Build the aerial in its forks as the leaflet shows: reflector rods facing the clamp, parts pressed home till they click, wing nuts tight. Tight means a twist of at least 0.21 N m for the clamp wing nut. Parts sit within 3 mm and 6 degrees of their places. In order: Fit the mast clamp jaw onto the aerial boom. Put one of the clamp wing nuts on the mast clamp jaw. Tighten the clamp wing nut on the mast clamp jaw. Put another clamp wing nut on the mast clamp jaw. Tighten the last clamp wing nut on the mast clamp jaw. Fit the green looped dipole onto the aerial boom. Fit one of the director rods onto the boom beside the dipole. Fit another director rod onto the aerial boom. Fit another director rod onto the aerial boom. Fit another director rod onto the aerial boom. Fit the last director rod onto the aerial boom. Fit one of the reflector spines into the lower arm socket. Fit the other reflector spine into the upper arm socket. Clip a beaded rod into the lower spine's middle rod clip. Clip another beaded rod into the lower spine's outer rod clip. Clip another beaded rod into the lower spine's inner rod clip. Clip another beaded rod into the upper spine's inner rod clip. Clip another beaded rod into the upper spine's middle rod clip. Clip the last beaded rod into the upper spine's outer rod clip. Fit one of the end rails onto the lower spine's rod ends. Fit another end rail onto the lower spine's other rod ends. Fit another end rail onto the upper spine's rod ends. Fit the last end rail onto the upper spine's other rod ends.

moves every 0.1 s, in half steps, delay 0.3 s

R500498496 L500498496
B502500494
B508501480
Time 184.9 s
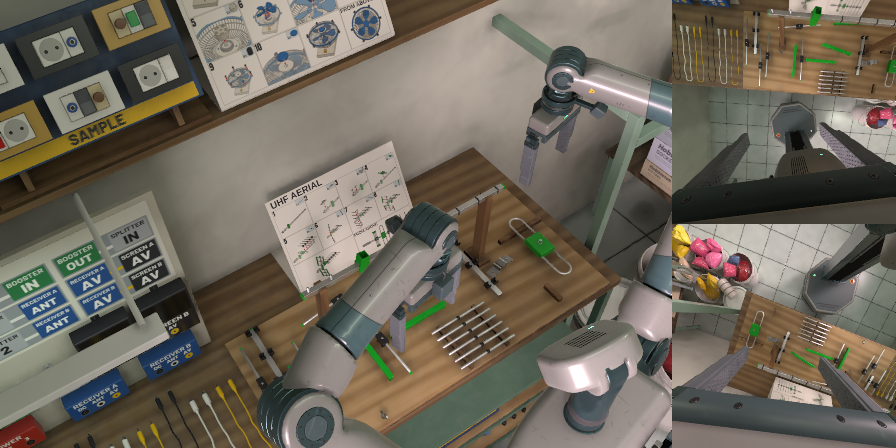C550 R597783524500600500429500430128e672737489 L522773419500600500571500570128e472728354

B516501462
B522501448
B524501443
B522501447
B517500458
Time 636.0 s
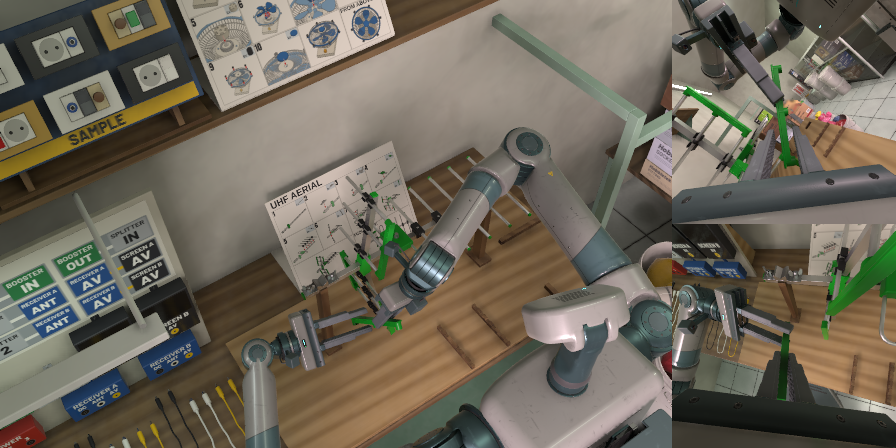C550 R503834458462592510578526557014e583766515 L497844466594504535522571433032e447866362

L504498498
hold
hold
hold
hold
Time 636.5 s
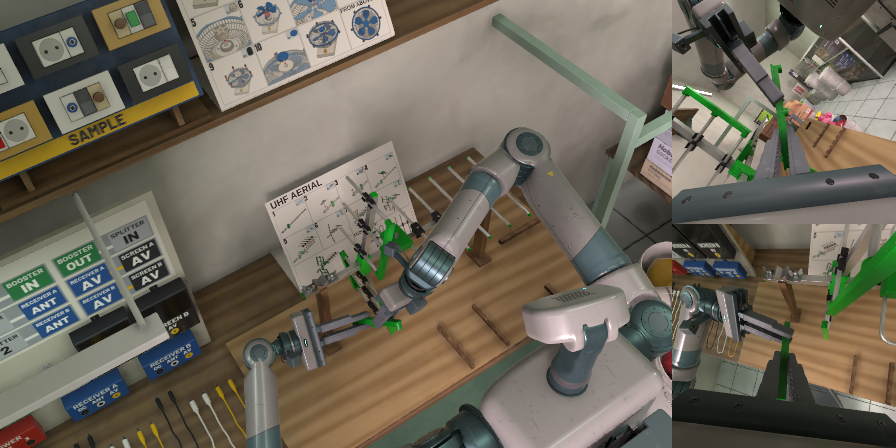C550 R503834458462592510578526557014e583766515 L497844466594504535522571433012e447866363

hold
hold
R504498498500500500518
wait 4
R504496500
R506488499
R513474498
R520460495
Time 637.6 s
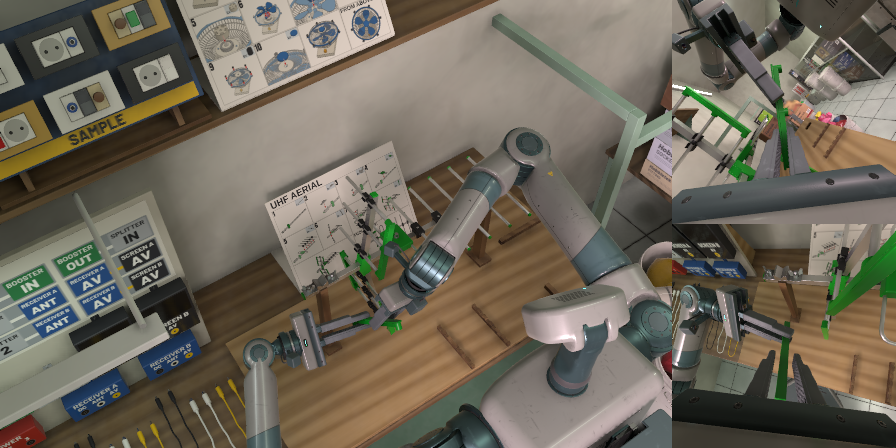C550 R503834457462592510578526557032e583766515 L497844466594504535522571433012e447866363

R525446492
R526446494
R521456494
R514470497
hold
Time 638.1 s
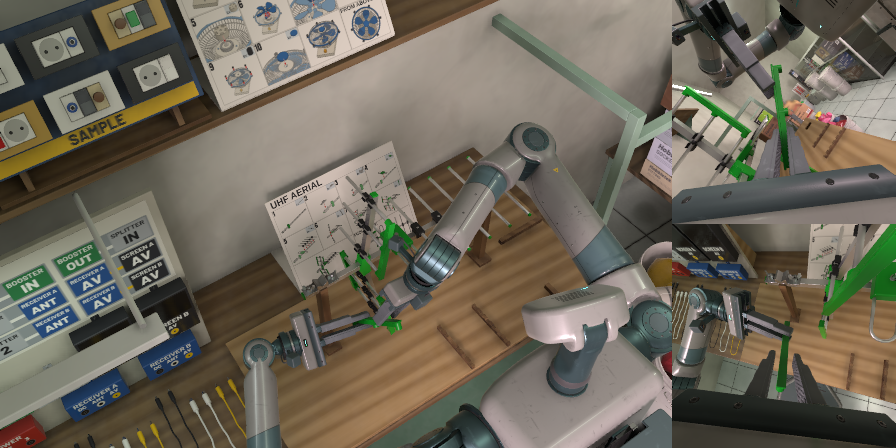C550 R505827457462592510578526557032e585762515 L497844466594504535522571433012e447866363

hold
hold
hold
Re495516503
Re485546510
Re479570515
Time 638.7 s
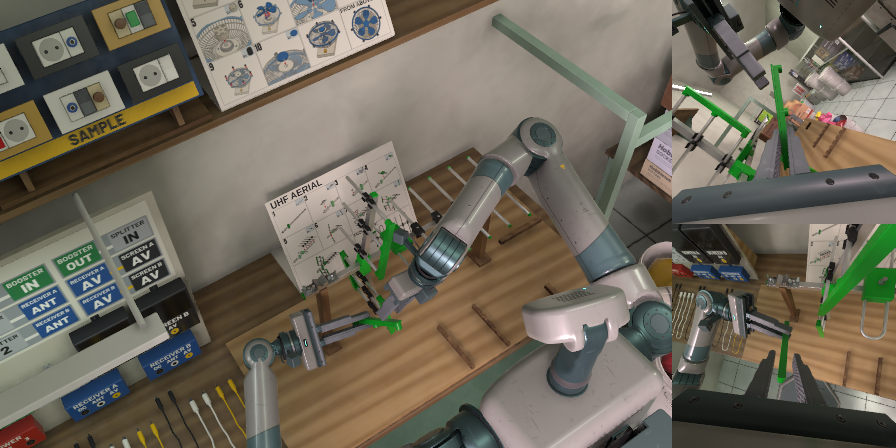C550 R507822456462592510578526557032e587758514 L497844466594504535522571433012e447866363

Re471586514
Re470590511
Re467592506
Re467592501
Re469580496
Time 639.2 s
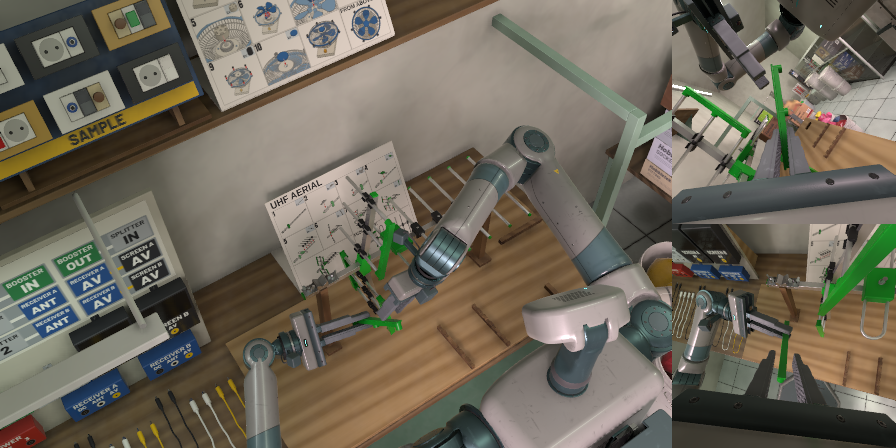C550 R507822456462592510578526557032e583771517 L497844466594504535522571433012e447866363

hold
hold
hold
hold
L503498485499500498500
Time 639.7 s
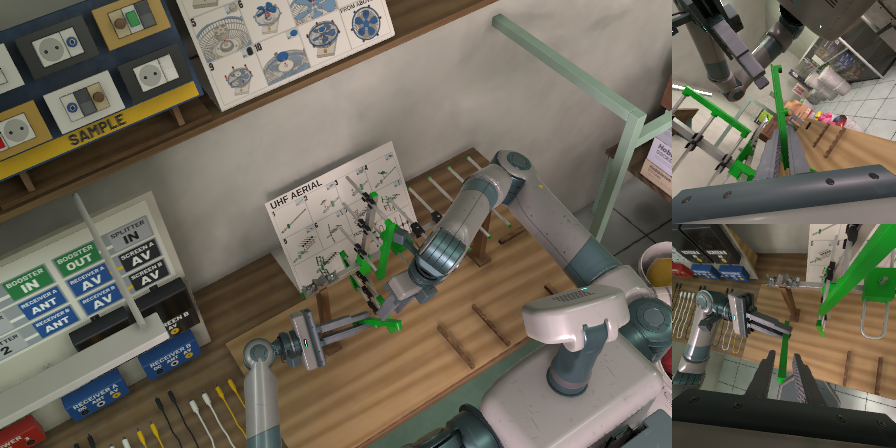C550 R507822456462592510578526557032e578784517 L497844466594504535522571433012e447866363

L501498466498498496500
L495492437495496491500e497494432
L489484420493496486500e499490413
L479470432488498477500e500490433
L470456464484500468500e503496470
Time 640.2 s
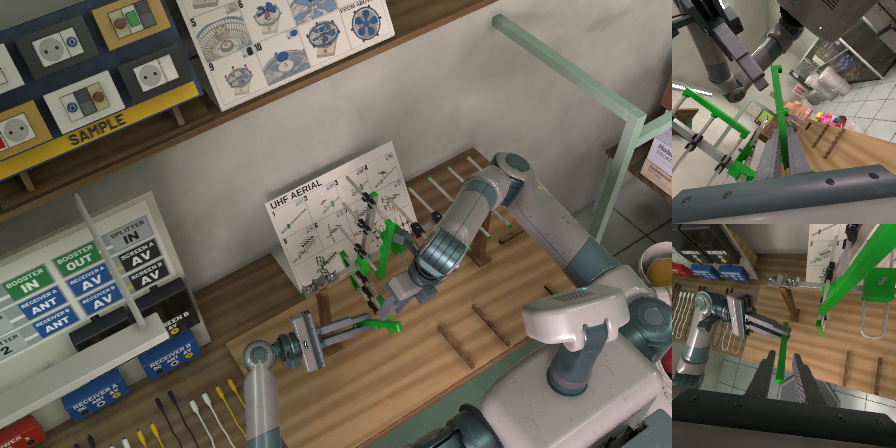C550 R507822456462592510578526557032e578784517 L497844463593503536524570433012e447866357

L470444511480502461500e499502516
L472436546476500461500
R498500510505498502500e502492499 L478432567472496463500
R491500518513494503500e507476501 L483430576468492464500
R479498529522488507500e512462501 L483434582468488467500e504508556
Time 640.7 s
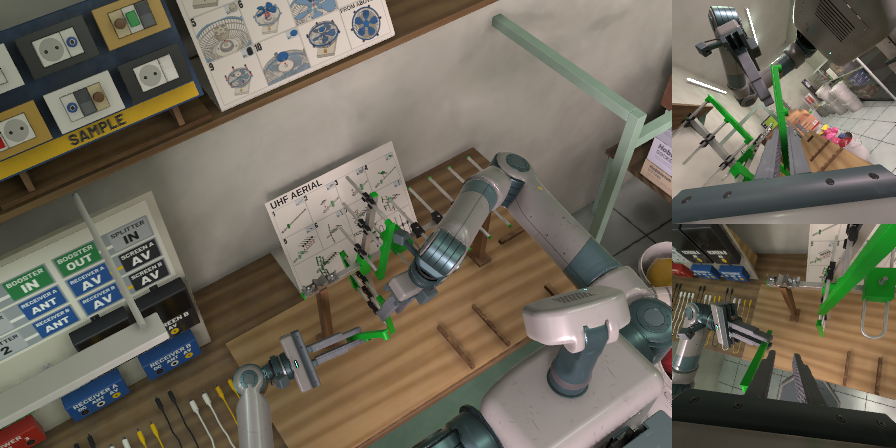C550 R507822456462592510578526557032e578784517 L491836455592488537537556426012e446865351

R466498540530482510500e511466499 L478440594467484470500e504508561
R453496544535480516500 L469448608467480474500e499498568
R446498543538478517500 L460454621469480478500e486480574
R447502532539478520500 L453464629473482482500e483468585
R450508521539476520500 L449472634478486487500e484462598
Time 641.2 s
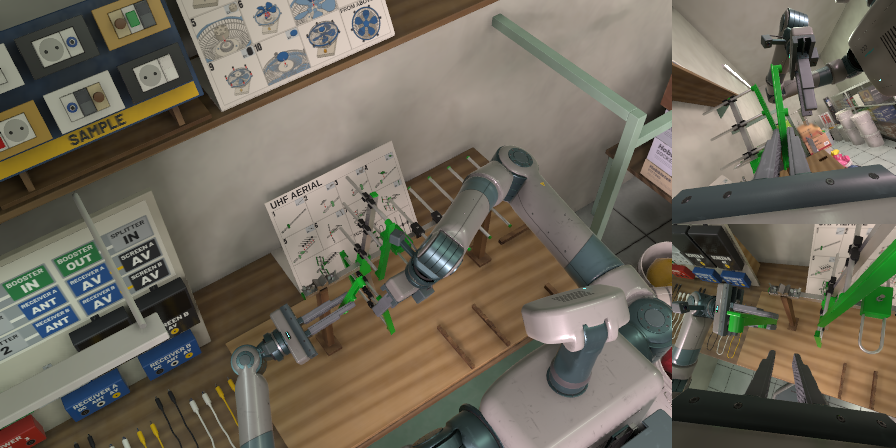C550 R503822462457588519572521566032e579778517 L486823473585476548553526419012e446865363

R460514509539474519500 L452482634479490490500e490458608
R468518503538474517500 L457488636481494494500
R475520499539472514500 L473496637483498497500
R480518497538472512500 L492500634487504502500
R481514498539470510500 L522506623491510505500
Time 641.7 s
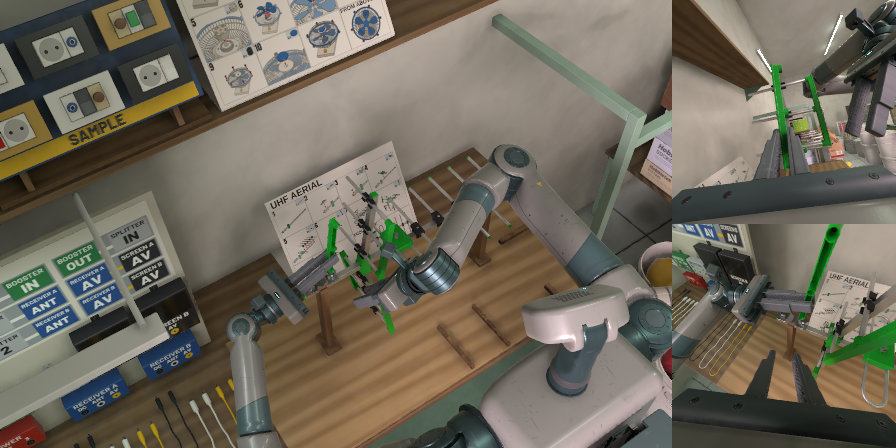C550 R491824468442574534557508582032e577778515 L476817500577476559562505422012e443857384

R481508498538470508500 L547508606496516504500e537450631
R478502500537468506500e507504505 L559510577498516505500
R476496501536468504500e511508508 L554506549500512504500
R471488501535466502500e516502510 L536502522500506504500
R468482503534464501500
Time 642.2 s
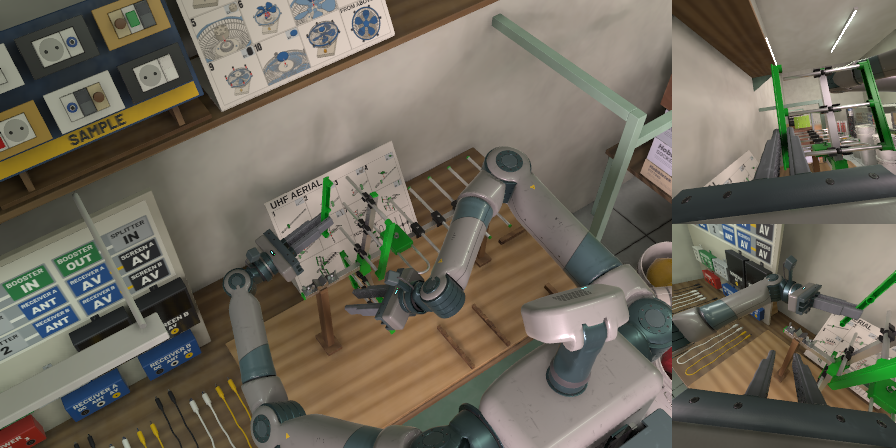C550 R487828468430561539541489591032e575778514 L476817525580480557558499418012e448850407

R466476504532464502500
R462472506532464502500
R462468504530462503500
R462462504530462503500
R464460500530462505500 L504498500
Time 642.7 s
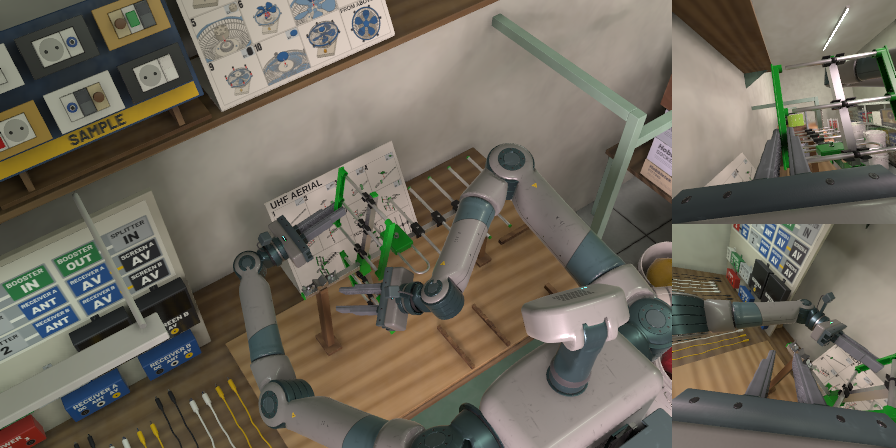C550 R480826468420550534518466592032e578777516 L483818531583482552553500415012e451846416

R470462497530462510468
R482468491524468517500
R499478489520478526500
R522492486510492533500
R541502488504504538500
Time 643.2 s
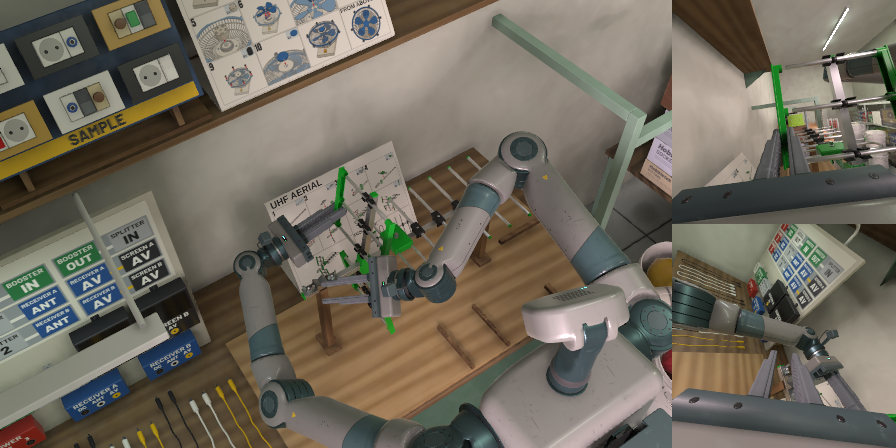C550 R471818469411541521495445584011e584770517 L483818531583482552553500415012e451846416

R554510491494516541500
R560512494490522543500
R561512501485528541500
R561510505484530539500
R558508509481530539500
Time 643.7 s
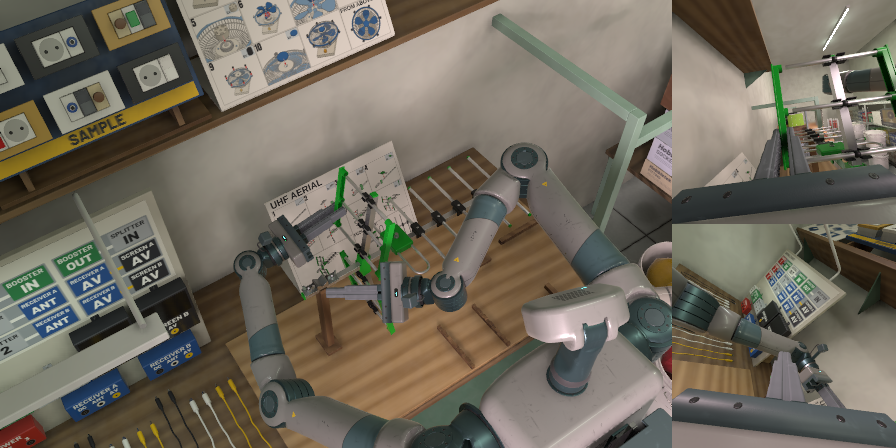C550 R475817467404519519503438578000e588786522 L483818531583482552553500415012e451846416

R557508511481530539500
R555506515481532537500
R553504516482532536500e492626462
R549502518480532535500e504642455
R548502520480532535500e517656444
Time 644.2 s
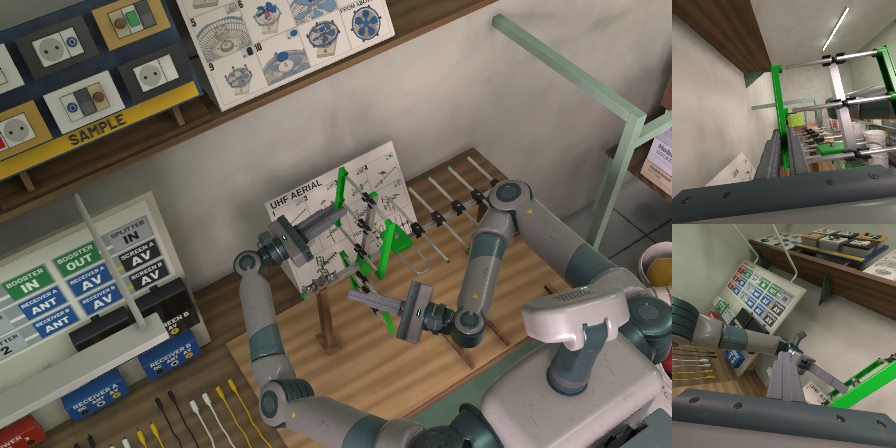C550 R488820469408493539538455581000e584819518 L483818531583482552553500415012e451846416

R549506522479532533500e522660433
R546502528479530533500e522650424 L503502505
R539502532479530533500e522642415
R535504534477530534500e520634407
R540492529480532535500e516616402
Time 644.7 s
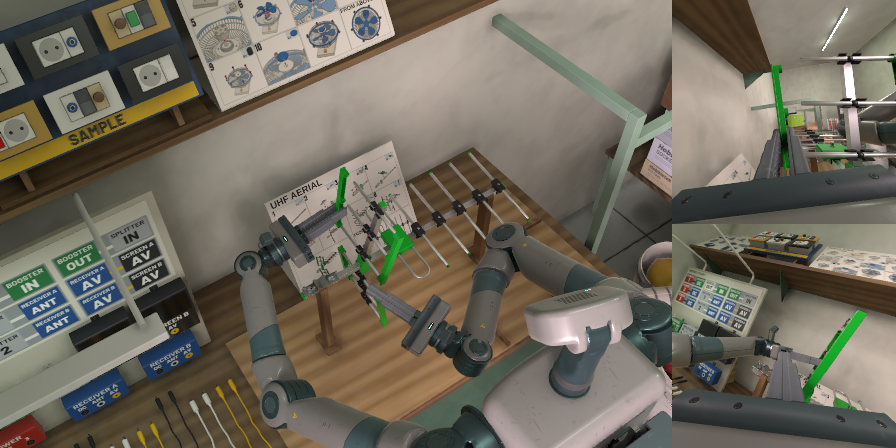C550 R498819472421480558562476575000e585842509 L484817530584482552553501415012e451846416

R547488521480530535500e511604398
R540490522483526529500e512586409
R526494529485522523500e511566425
R508498534492514515500e512542449
R497498533496508509500e511524472
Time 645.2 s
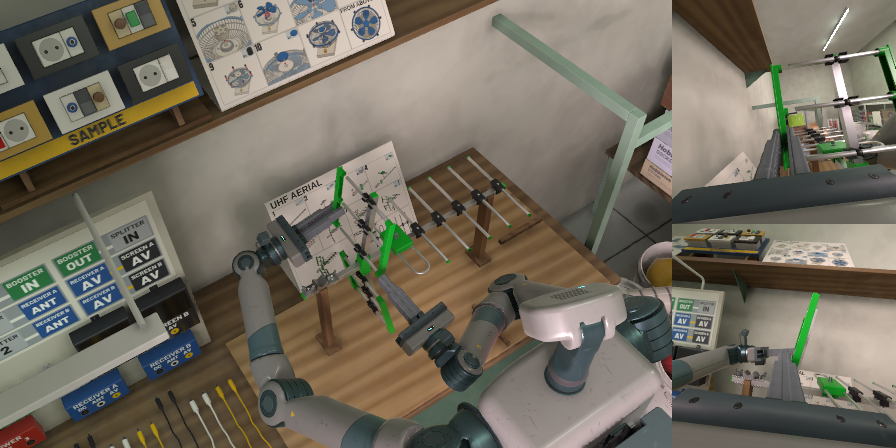C550 R505819478442475577579504561000e588869490 L482818531583482552553500415012e451846416

R496498522e509510491
R497498513
hold
hold
hold
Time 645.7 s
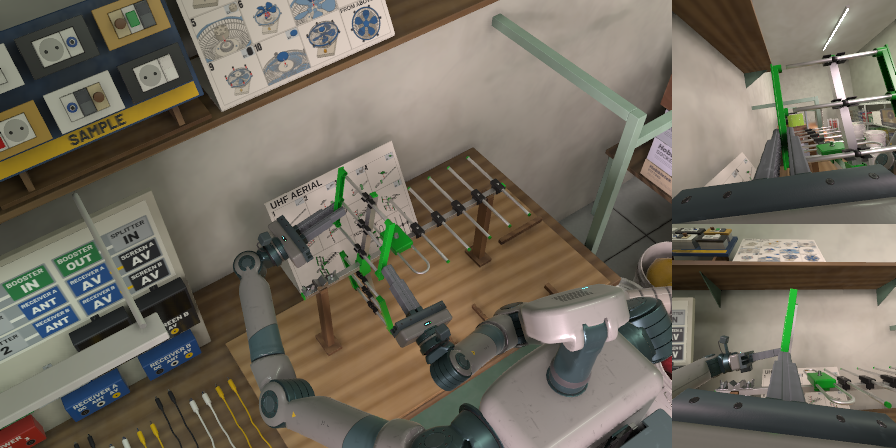C550 R507819485453475584584517552000e590879479 L483818531583482552553500415012e451846416

hold
hold
hold
hold
hold
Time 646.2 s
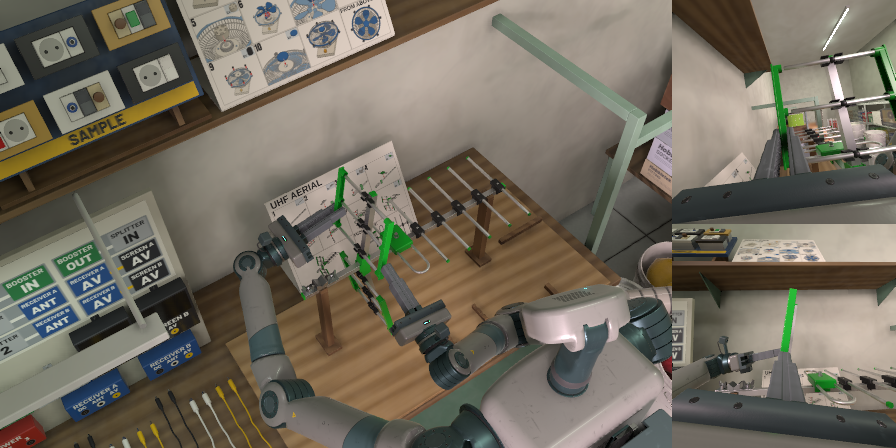C550 R507819485453474584584517552000e590879479 L483818531583482552553500415012e451846416

L504500498497502499500
L504500496496502497500
L505500493
L508498489
L508498489
L510498488
L510498488
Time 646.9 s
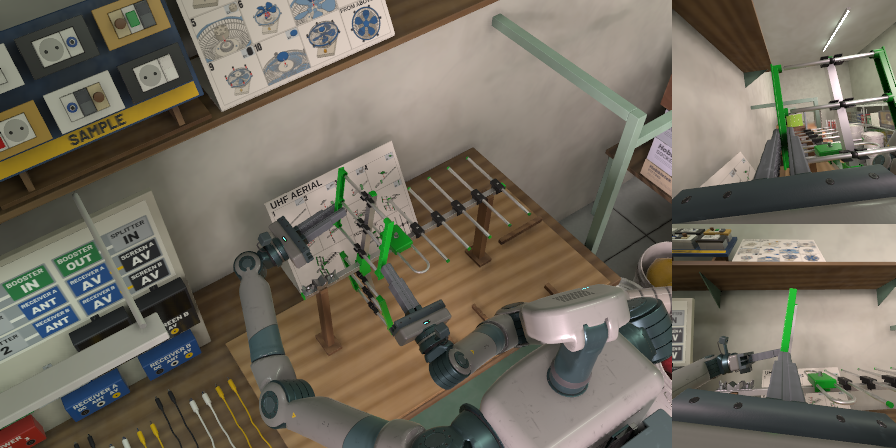C550 R507819485453474584584517552000e590879480 L483818530584482552552499415012e451847416

L510498488
L510496488
L510496488
L512496487
L511498490
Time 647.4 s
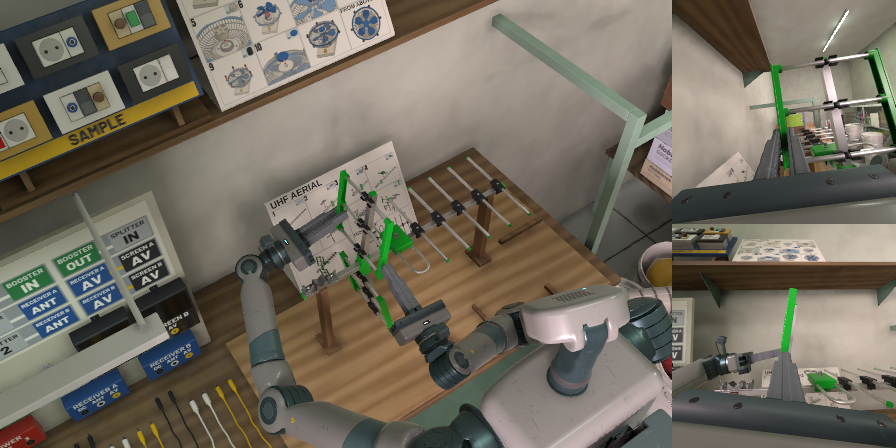C550 R507819485453474584584517552000e590879480 L484819528584482552553498415012e450848413

L509498491
hold
hold
hold
R500496504 L508498494
R497496508 L509498491
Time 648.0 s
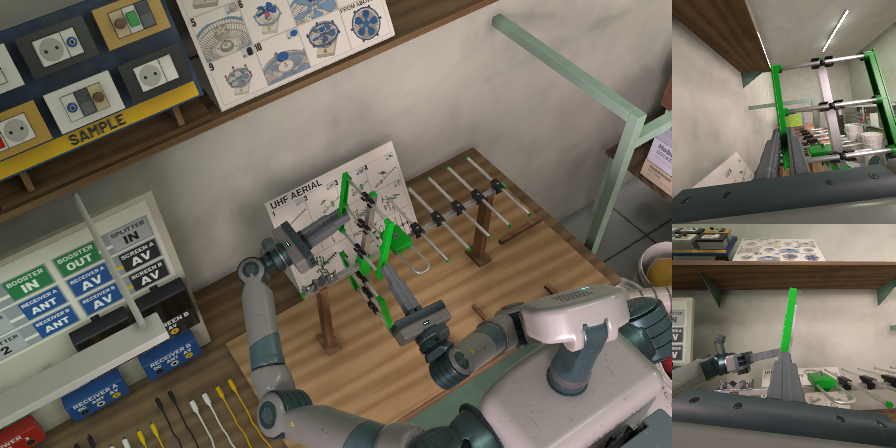C550 R507819485453475584584517552000e590879479 L485818526584482552553499415012e450850411

R495496512 L512498487
R494496514 L513498487
hold
hold
hold
R496496513 L511498490
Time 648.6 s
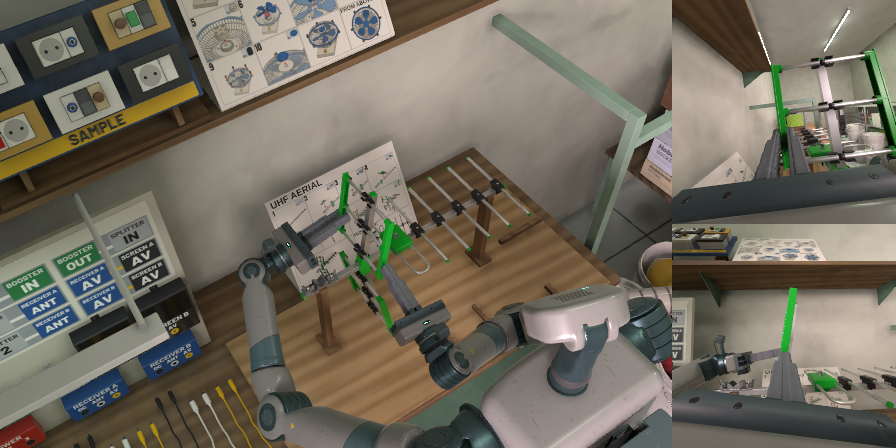C550 R507819485453475584584517552000e590879479 L485818526583482553554498416012e450850410

R496496511 L508498494500502500500
R502498504e504504496 L507498496
R506498495e505512484 L505498497500500500516
R514496479 L504498498
R523492466503500501540
R527482457504500503540e502522463 L498496496
R529470456507500505540e502526454 L494494492
R527456460511500508520e495518464 L481490485
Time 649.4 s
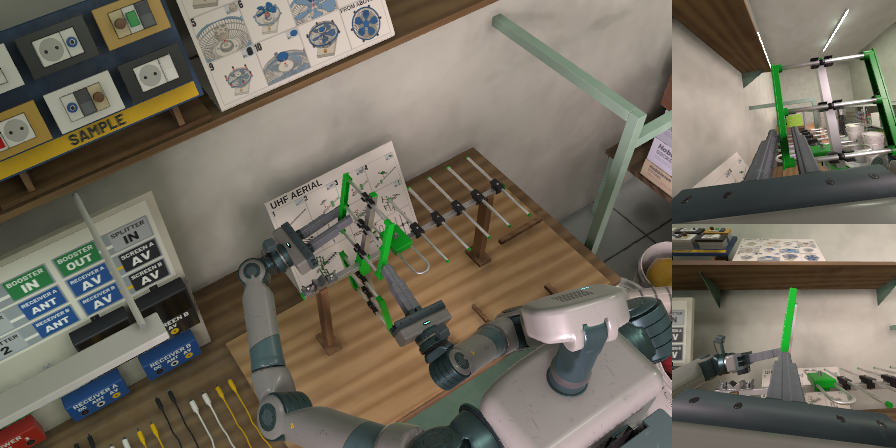C550 R507819484453475584584517552000e591881477 L485818526583482553553499415028e450850410

R526442462516500510500 L469486475
R522436469516500510500 L465486462
R521438471516500510500 L470490446e473498455
R518450478513500509500 L479500419498500501500
R513466482510500506500 L487508395
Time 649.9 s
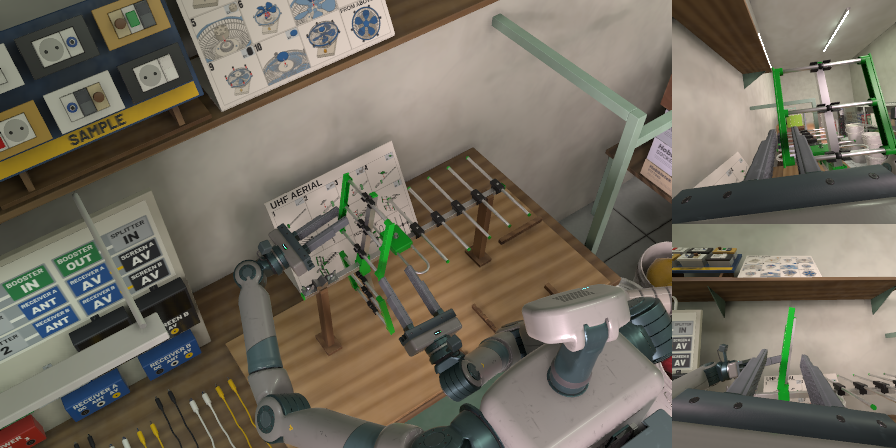C550 R512812476454468583583517553060e589884470 L482817524583482553553498415028e448850409

R508480489 L489518378
L491526368
L489532364e484526371
L487536363e490524370
L485538364e506532378
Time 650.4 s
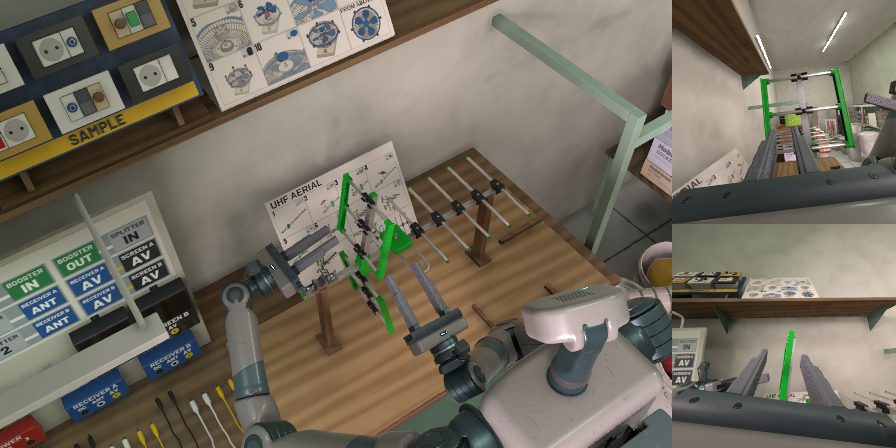C550 R515803471455459579582516555060e586883470 L476819504583483554554498416028e441854386

R504498500 L482542363e515532380
L483544365e525536386
L481544366500502500522e532532390
L481546366e535528392
L480548367e543530400
